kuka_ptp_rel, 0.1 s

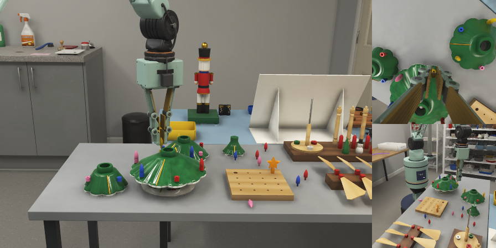R joints -3 33 112 0 36 -61, 727 37 118, -1 0 -100, 90 -44 -1, 11. Torso joints 15. Base. Camera -134 -677 513, 78 55 -30, 58 -81 1

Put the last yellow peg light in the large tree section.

PTP_REL {A1 0.11, A2 0.22, A3 0.31, A4 0.20, A5 -0.75, A6 -0.27}
GRIP(0.0)
